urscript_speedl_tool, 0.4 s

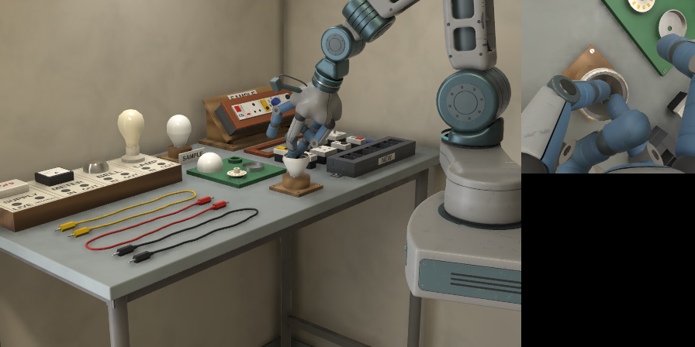R 75 428 1577, -33 91 26, 62 0 78, 1, tips 0 -10 158, 72 0 158, 0 9 158, 23 0 99. Camera 1368, 0 29 96, 100 1 0

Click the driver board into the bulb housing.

speedl(in_tool([-0.011, -0.003, 0.022, 0.00, 0.00, 0.00]), a=5)
rq_move(255)
set_thumb([0.000, -0.005, 0.000])
set_index([0.000, 0.000, 0.000])
set_middle([0.000, 0.019, 0.003])
set_ring([0.000, 0.000, 0.000])
